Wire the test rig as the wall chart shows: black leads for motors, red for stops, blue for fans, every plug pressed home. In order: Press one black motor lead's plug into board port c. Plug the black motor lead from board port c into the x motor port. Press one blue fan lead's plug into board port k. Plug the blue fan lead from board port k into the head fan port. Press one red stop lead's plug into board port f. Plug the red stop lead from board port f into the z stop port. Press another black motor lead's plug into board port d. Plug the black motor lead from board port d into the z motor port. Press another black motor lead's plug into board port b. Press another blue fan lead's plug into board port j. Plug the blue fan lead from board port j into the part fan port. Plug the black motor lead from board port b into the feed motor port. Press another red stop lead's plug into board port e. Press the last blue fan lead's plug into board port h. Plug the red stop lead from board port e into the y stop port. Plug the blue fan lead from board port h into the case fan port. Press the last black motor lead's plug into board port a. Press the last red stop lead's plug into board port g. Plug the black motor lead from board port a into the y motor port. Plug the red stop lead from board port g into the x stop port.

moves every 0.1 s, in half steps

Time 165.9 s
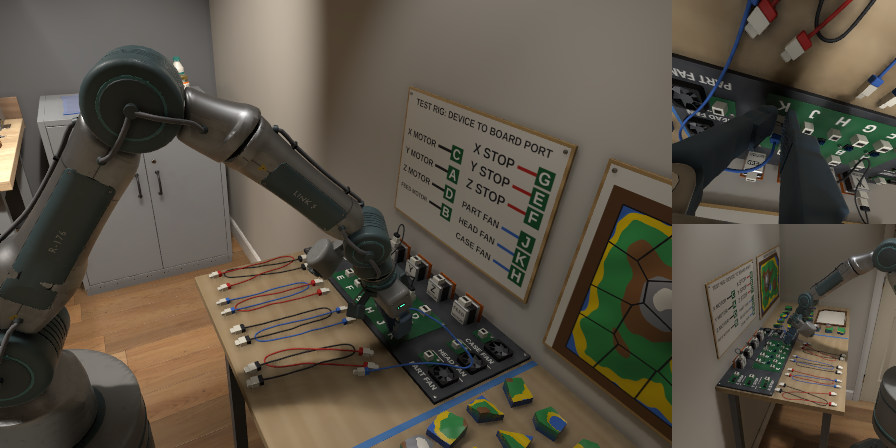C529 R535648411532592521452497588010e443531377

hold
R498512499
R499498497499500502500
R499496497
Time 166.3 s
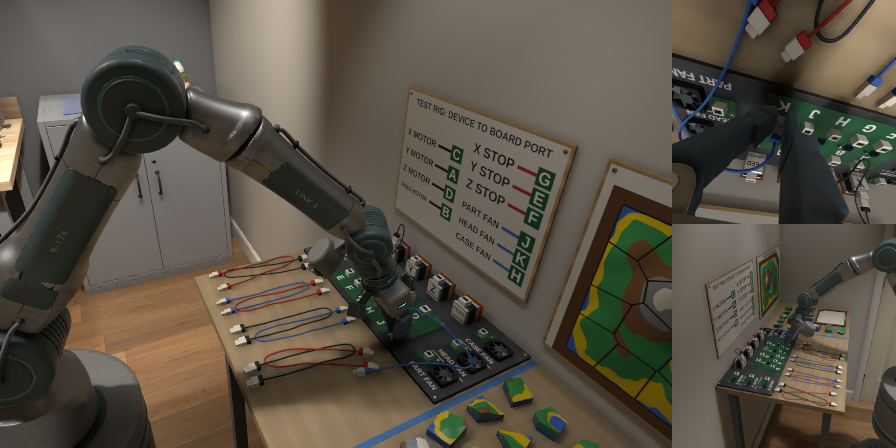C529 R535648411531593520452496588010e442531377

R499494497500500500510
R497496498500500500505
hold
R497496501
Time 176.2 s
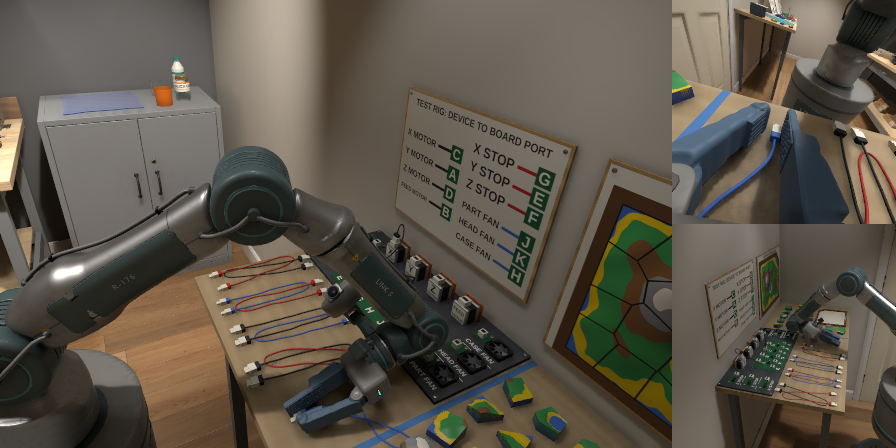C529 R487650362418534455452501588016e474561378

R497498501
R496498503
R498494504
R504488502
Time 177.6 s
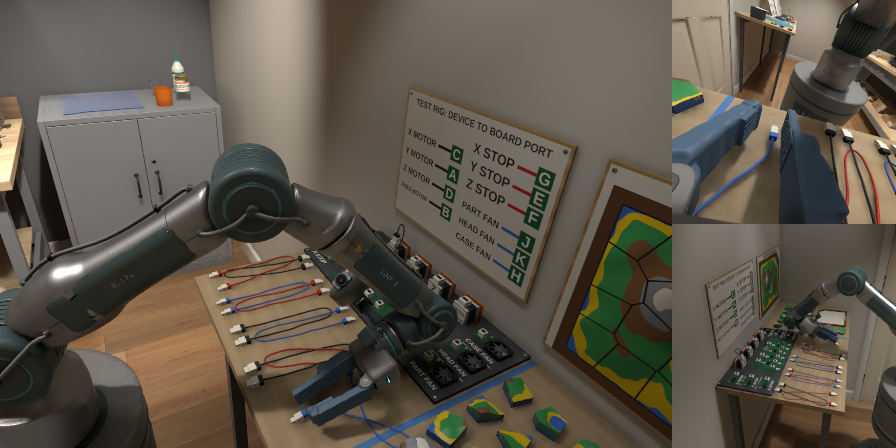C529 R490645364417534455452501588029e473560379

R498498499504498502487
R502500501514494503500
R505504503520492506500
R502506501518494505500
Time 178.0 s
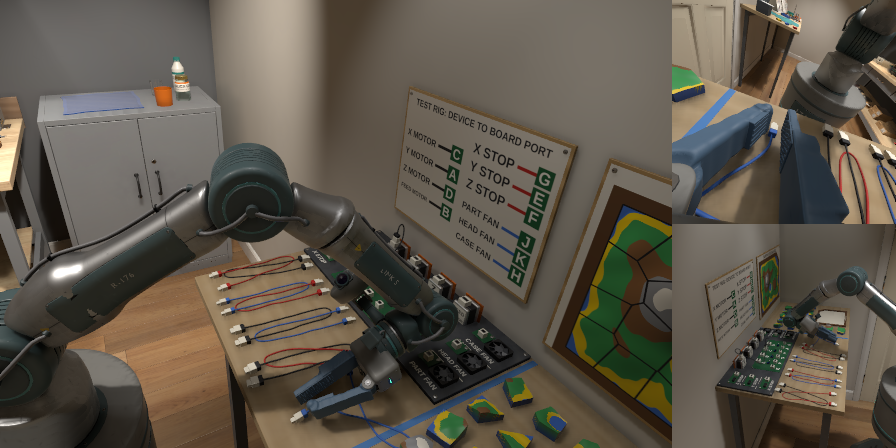C529 R491646364418536455449491586016e473560379

R496510498512496504500
R493508496508496502500
R493508497
R494508495
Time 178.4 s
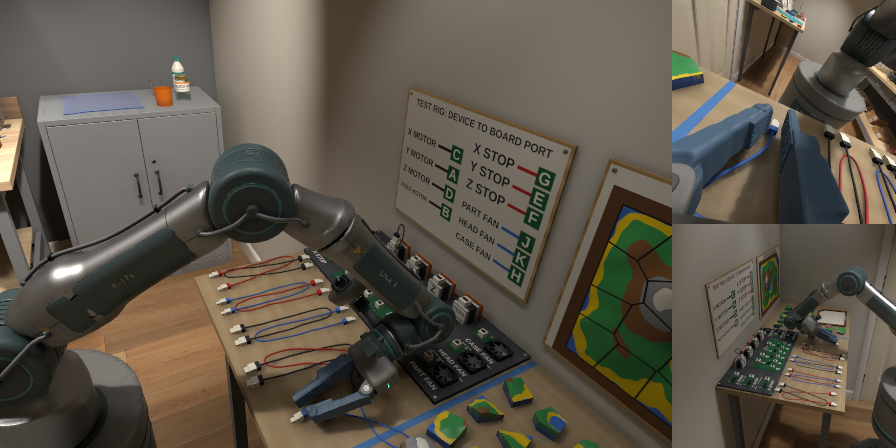C529 R490648364419537455448486584016e473560379

R492508494
R494506495
R493506497
R495506497
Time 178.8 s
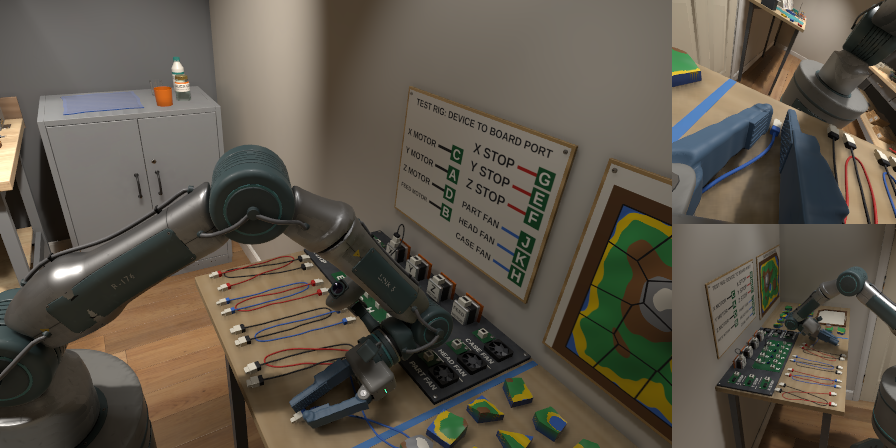C529 R489650363419537455448486584016e473561378

R493506497
R495504496
R494506495
R498498499
hold
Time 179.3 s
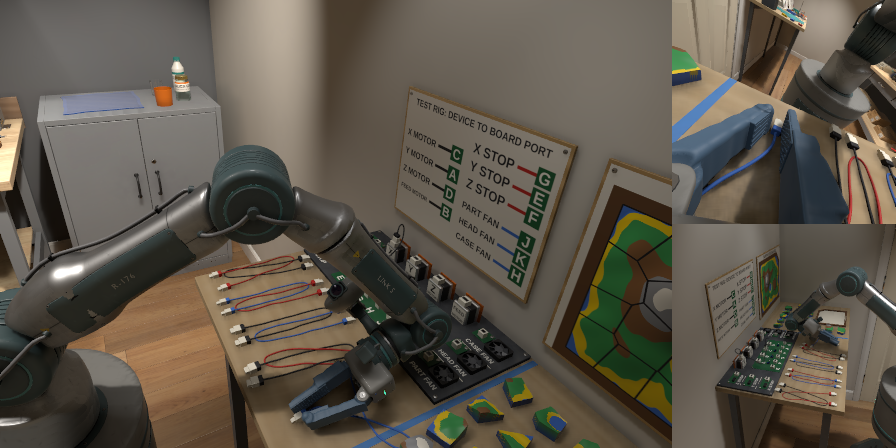C529 R489650363419537455447486584015e474561378

hold
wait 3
R496498498500500500484
hold
hold
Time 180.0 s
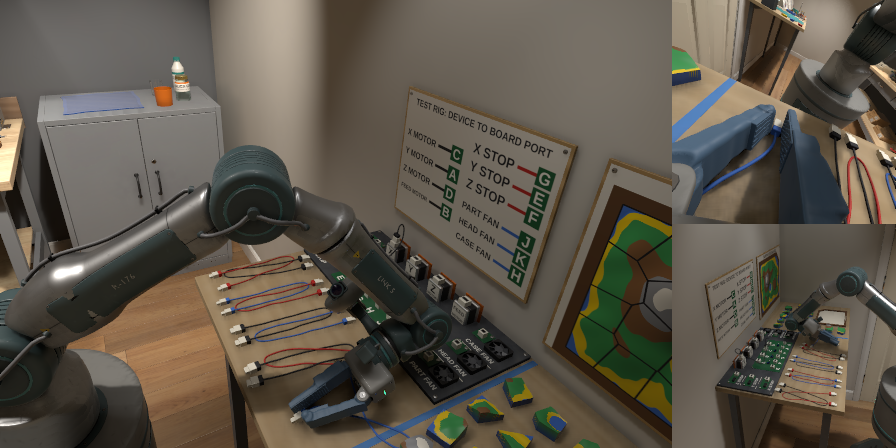C529 R489650363419537455447486584011e474561378

R498500499
hold
hold
R498488499
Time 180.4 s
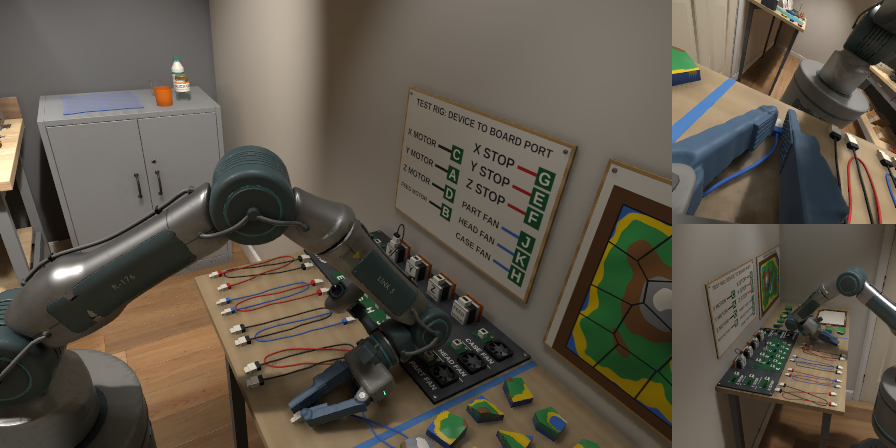C529 R489650363419537455448486584010e474561378

R496472494
R496448480508496497500
R497430465517490497500
R499416451528480493500
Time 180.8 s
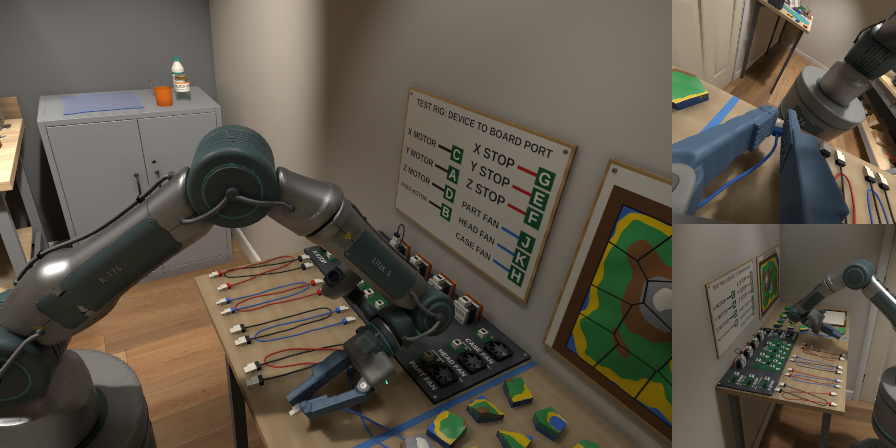C529 R489639358421542455443480580010e468553376

R505410443537474493500
R514416442542470491500
R521430450542468491500
R529444465542468490500
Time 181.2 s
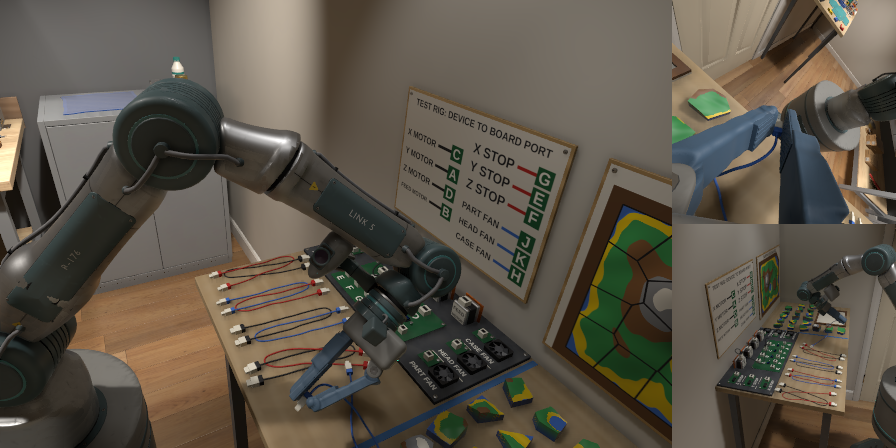C529 R492624347434561455427463557010e454538369

R533454479542468490500
R538466492543468490500
R541476505544468491500
R546484519543468491500
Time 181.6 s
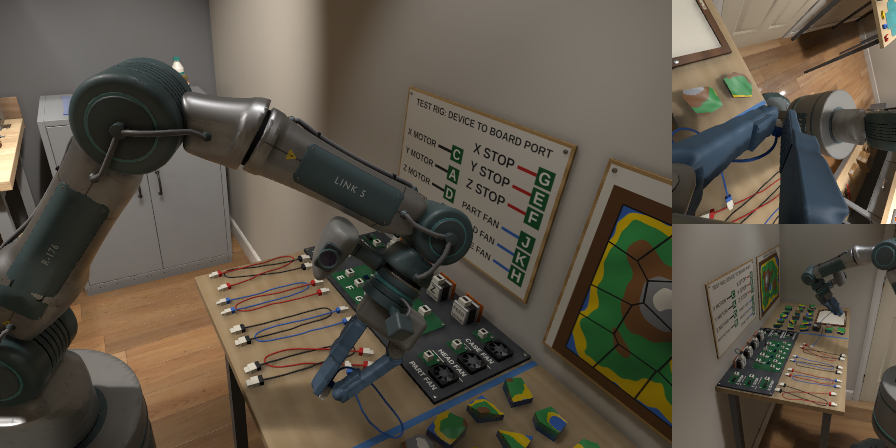C529 R501617346448577464415455526010e446532365

R548492531544470491500
R550500546543470490500
R553506558543470488500
R556514572544470488500
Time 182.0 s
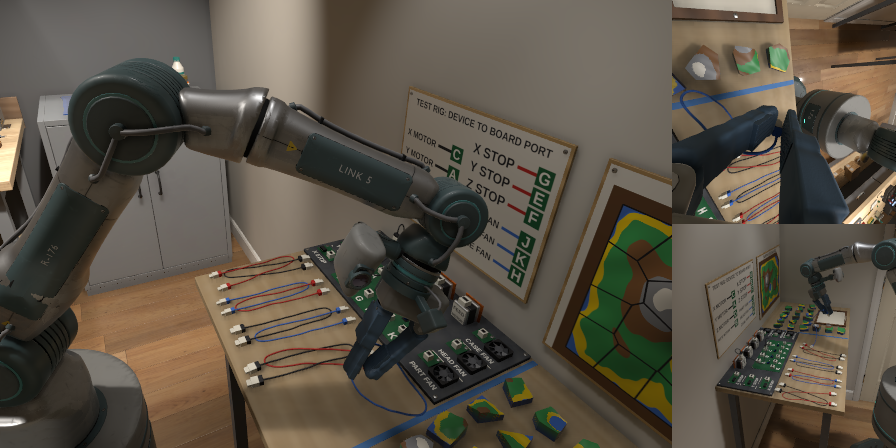C529 R512618356460589480410458493010e447532364

R558520581545470490500
R559526596545470490500
R558532605543470490500
R555536611542472490500
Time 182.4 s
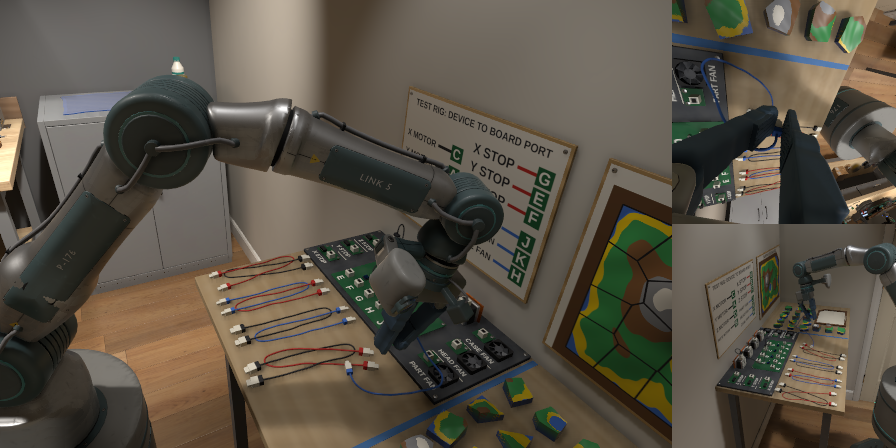C529 R524624376468595501412470462010e453537367

R552540613541474491500
R549544612538478492500
R546546609532480493500
R536542595526484494500
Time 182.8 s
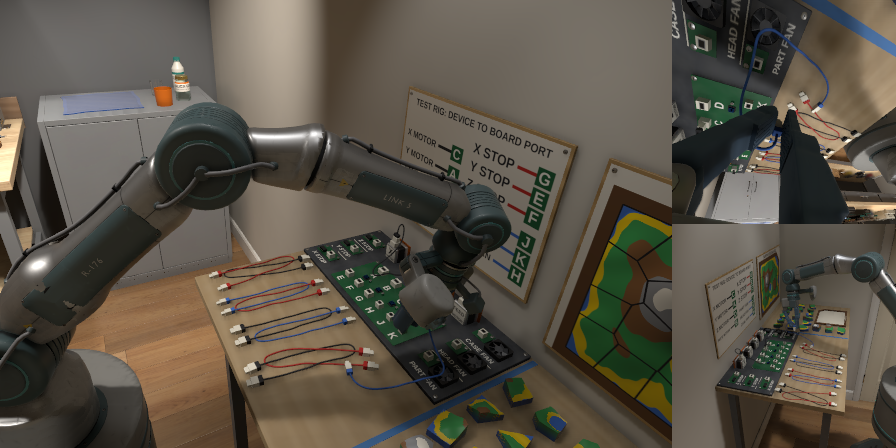C529 R535633398470594518419486442010e462545372

R529540576520490495500
R520534553511496497500
R513530533
R504520516
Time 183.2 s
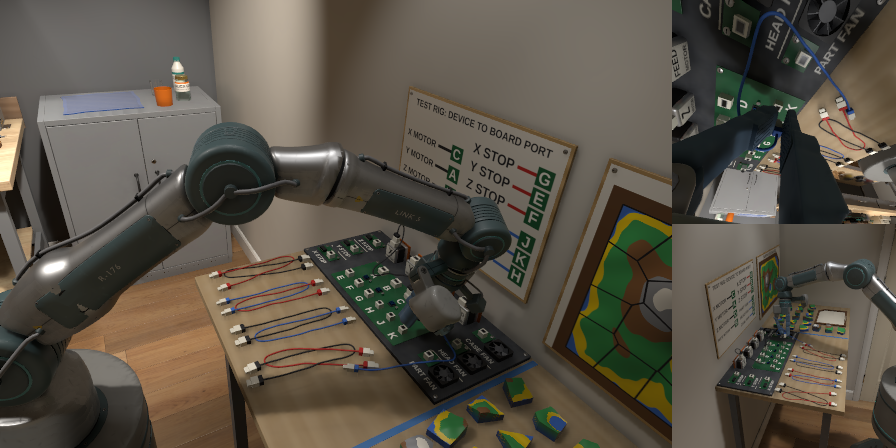C529 R539641409471593524421491439010e468552376

R499512504
R497508497
R497506497
R499504499
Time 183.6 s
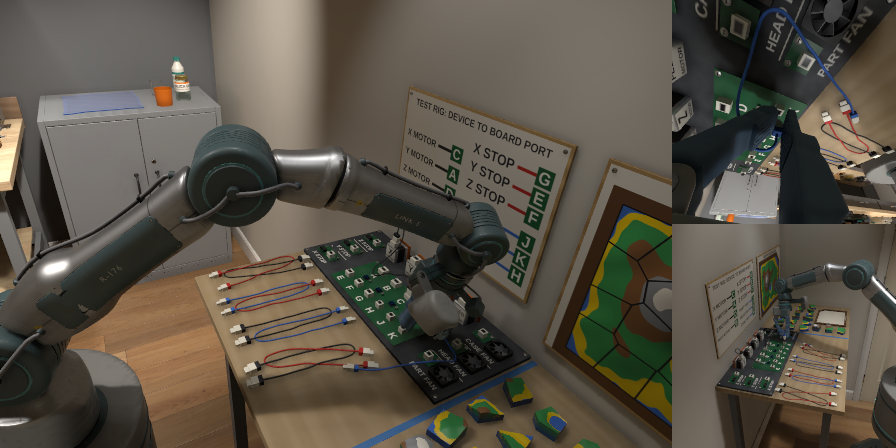C529 R539643409471593524421491439010e468553376

hold
hold
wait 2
R496500499500496506500
R494502500502490510500
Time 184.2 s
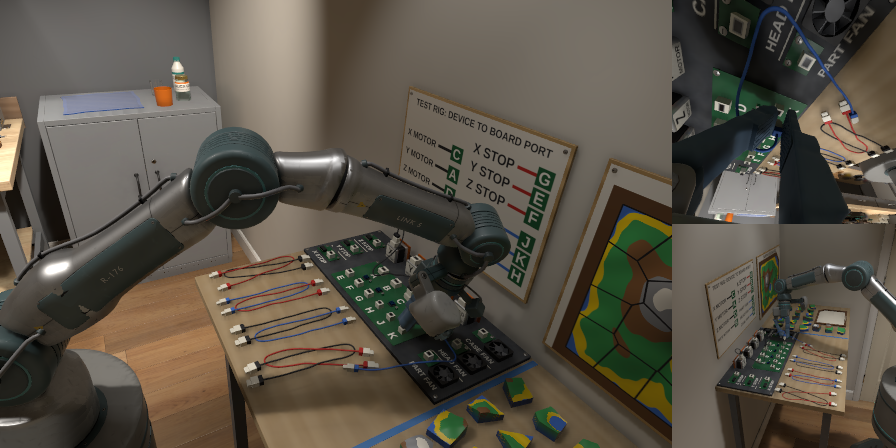C529 R539643409468592523423489438010e469554377

R496506501503488514500
R494504503502490514500
R496506501501494510500
R496504501
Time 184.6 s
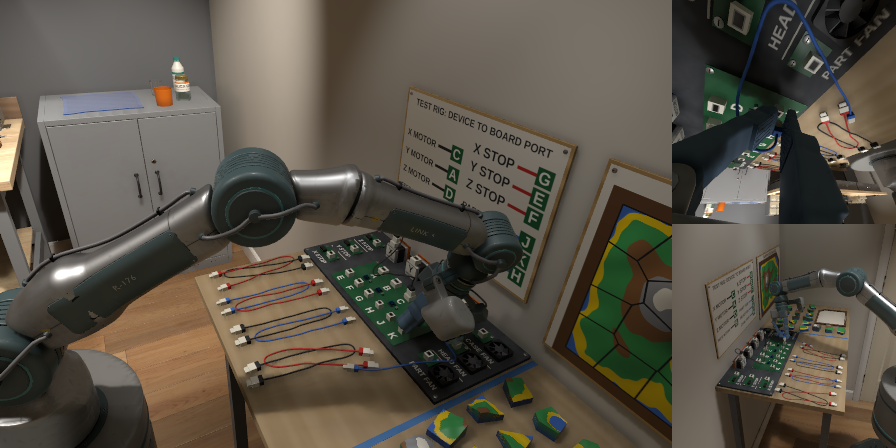C529 R538645409460589522428484433010e474561378

R496504498
R496504498
R499506498
R499506498
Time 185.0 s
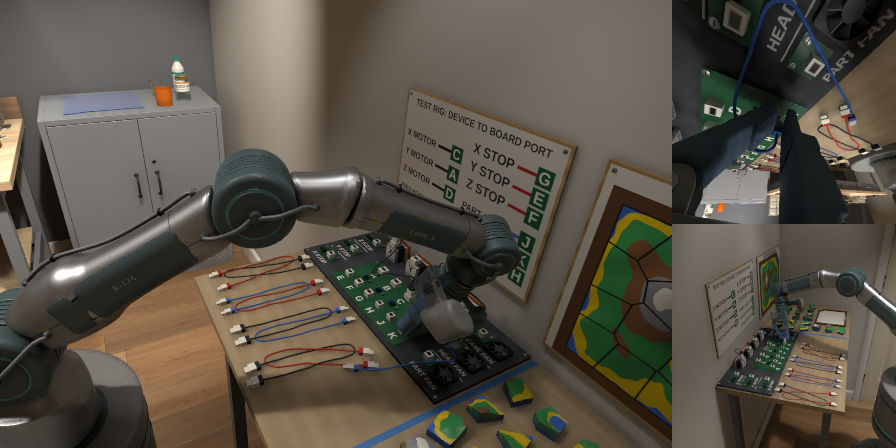C529 R538646409460589522428484433010e474562378

R499506498
R497506500
R497508500
hold
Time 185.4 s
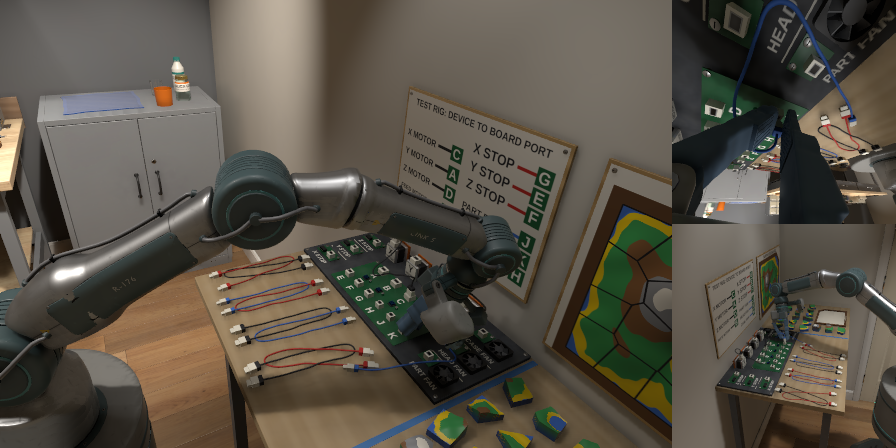C529 R538646409460589523427484433009e475562378

hold
R496514501499500498500
R496520501
R496528501496500498500
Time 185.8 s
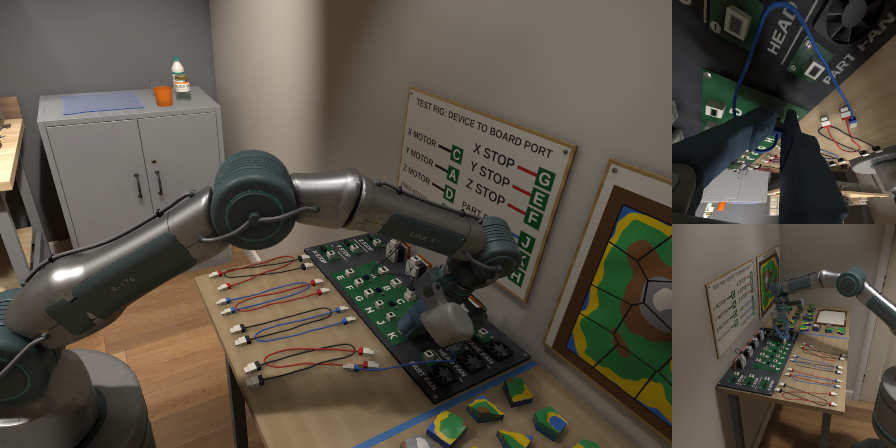C529 R539646409460589523427485433009e475562377

R494534502
R492536503496498498500
R489534506496498498500
hold
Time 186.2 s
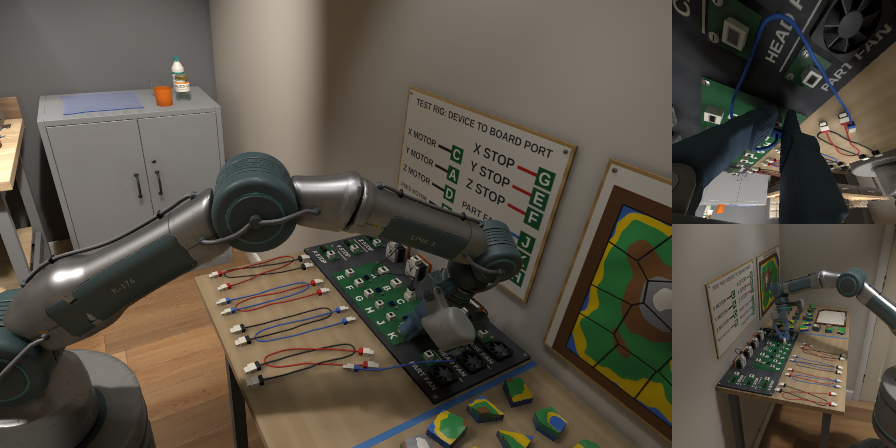C529 R539648408462589523427486433010e475563377

R487528510
hold
hold
R491512505
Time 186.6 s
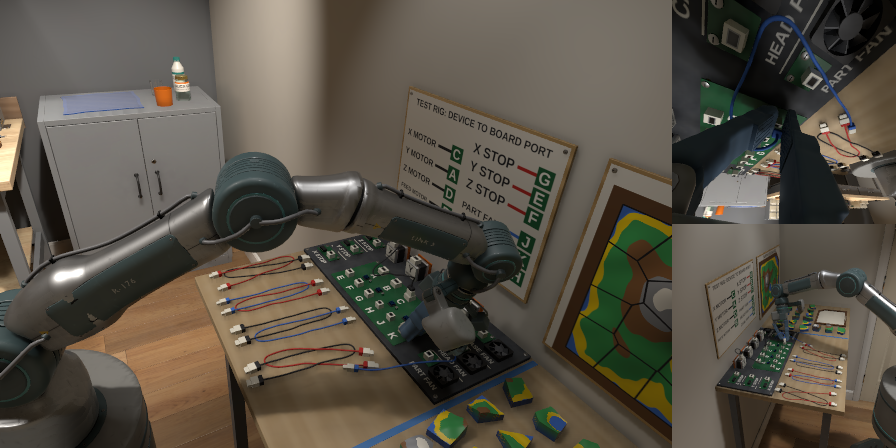C529 R540648408462590522427485433010e475563377

R496502498496500498500
R496508498
R496516501495498496500
R496520501
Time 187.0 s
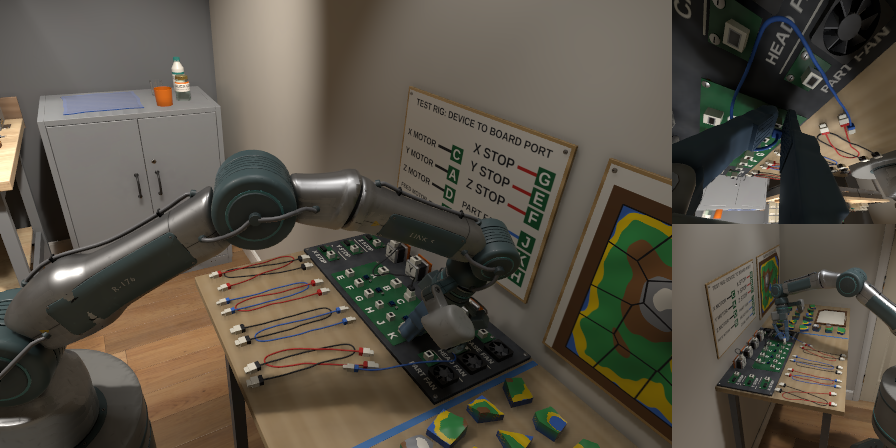C529 R540648408463590520427485433010e475562377

R496524501
hold
hold
hold
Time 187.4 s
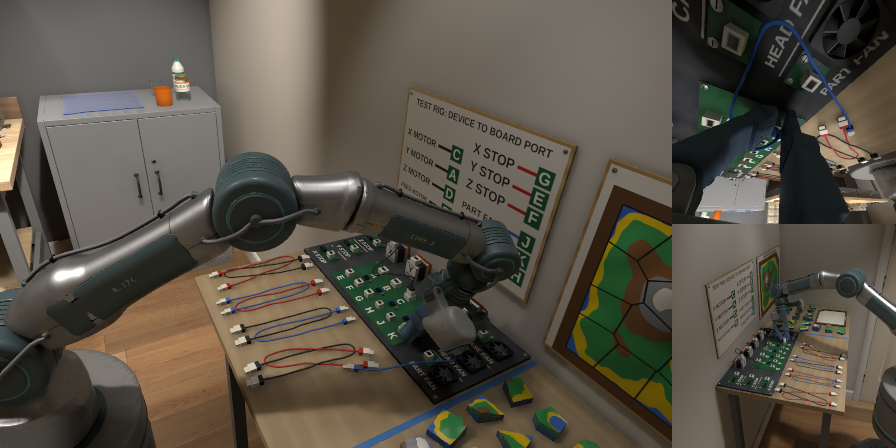C529 R540649407462590520428485433010e475563377

R496508501
R497498500499500498500
R496496498
hold
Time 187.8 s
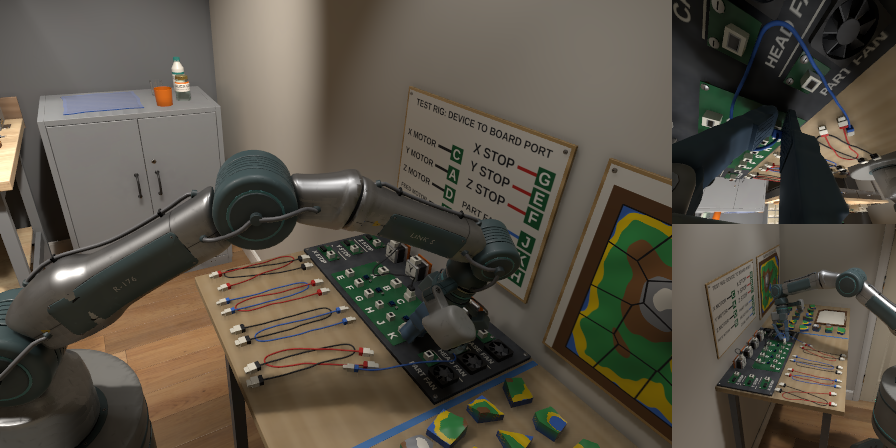C529 R540649407463591520428485433010e474562377

R496496498
hold
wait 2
R497492500
R497486500
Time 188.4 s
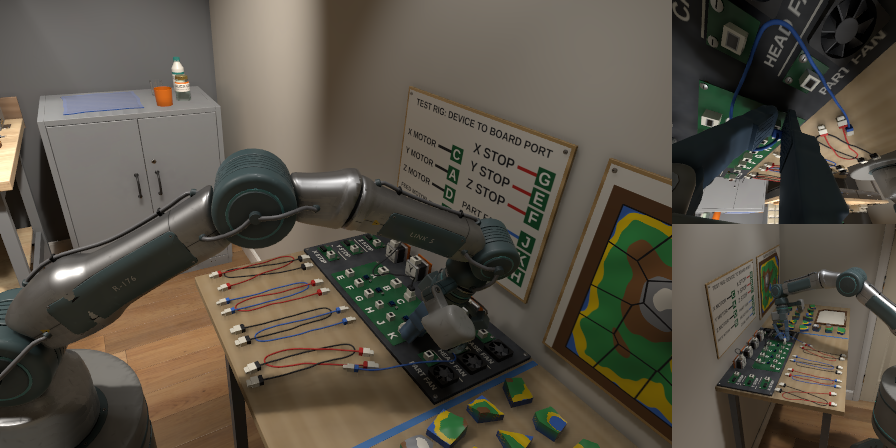C529 R540648407463591520428485433010e474561377

R497480500
R499478498
R494474495
R489470488
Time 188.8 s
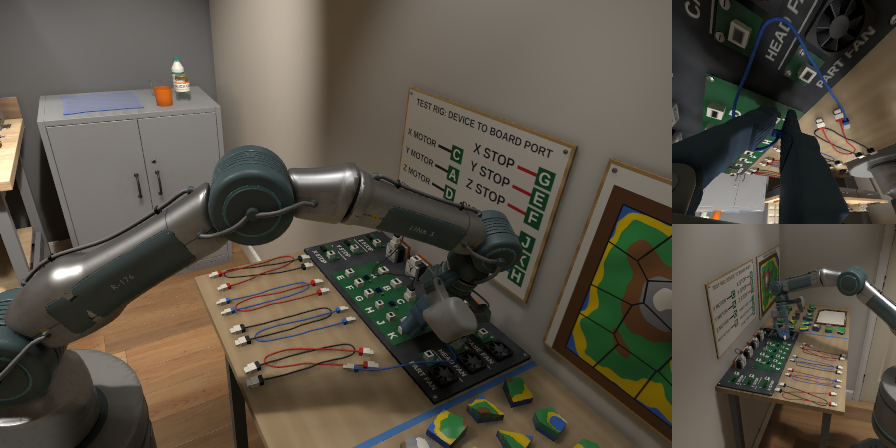C529 R540644407463591520428485433010e473560377

R474456472500506500500
R462444456497510500500
R448436436494518499500
R441436424493522501500
